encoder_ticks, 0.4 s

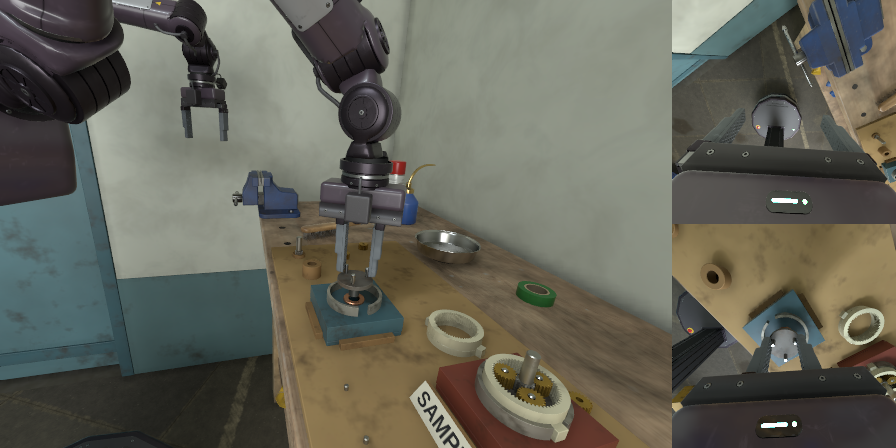R joints 33 137 -64 117 -55 25 82, 196 -577 97, 0 0 -100, 9 -100 0, 36. L joints 131 -4 -117 70 -78 48 159, 511 -35 239, 0 0 -100, 0 -100 0, 110. Torso joints 715. Base. Camera -196 -670 291, 90 30 -31, 33 -94 6
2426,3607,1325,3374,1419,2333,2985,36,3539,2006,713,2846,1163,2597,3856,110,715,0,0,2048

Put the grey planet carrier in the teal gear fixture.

2424,3603,1323,3373,1420,2331,2984,0,3539,2006,713,2846,1163,2597,3856,110,715,0,0,2048
